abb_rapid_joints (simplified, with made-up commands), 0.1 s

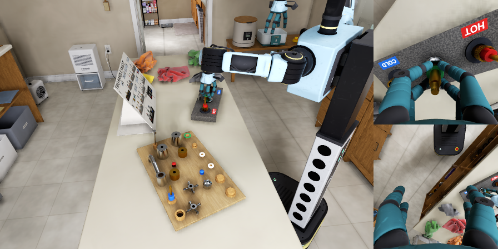R joints -21 133 52 114 -45 92 142, 363 -193 368, 0 0 -100, 0 100 0, 112, tips 19 -66 131, 19 66 131, -19 66 131, -19 -66 131. L joints 96 36 -113 90 95 -71 -29, 509 170 71, 0 0 -100, -17 99 0, 8, tips 19 11 131, 19 -13 131, -19 -14 131, -19 12 130. Torso joints 729. Base. Camera -259 1073 767, 58 -55 -61, -71 -70 -4
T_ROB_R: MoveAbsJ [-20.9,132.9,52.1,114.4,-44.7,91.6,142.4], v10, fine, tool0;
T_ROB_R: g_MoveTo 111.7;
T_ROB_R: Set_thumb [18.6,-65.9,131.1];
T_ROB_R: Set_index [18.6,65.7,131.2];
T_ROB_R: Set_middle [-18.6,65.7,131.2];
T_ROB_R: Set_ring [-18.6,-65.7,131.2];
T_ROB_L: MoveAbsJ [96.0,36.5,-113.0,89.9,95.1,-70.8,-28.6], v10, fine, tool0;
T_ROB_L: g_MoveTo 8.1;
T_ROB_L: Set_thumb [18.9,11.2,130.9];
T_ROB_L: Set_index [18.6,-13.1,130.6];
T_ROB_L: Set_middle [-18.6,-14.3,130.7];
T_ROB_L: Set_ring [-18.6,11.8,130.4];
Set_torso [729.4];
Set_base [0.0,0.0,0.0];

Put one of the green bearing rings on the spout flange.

T_ROB_R: MoveAbsJ [-21.0,132.8,52.1,114.5,-44.7,91.5,142.4], v10, fine, tool0;
T_ROB_L: MoveAbsJ [94.5,36.1,-113.5,89.2,94.1,-69.3,-28.7], v80, fine, tool0;
T_ROB_L: g_MoveTo 0.0;
T_ROB_L: Set_thumb [18.9,10.2,129.9];
T_ROB_L: Set_index [18.6,-12.1,129.6];
T_ROB_L: Set_middle [-18.6,-12.3,129.7];
T_ROB_L: Set_ring [-18.6,9.8,129.4];
Set_base [0.0,-0.1,0.0];
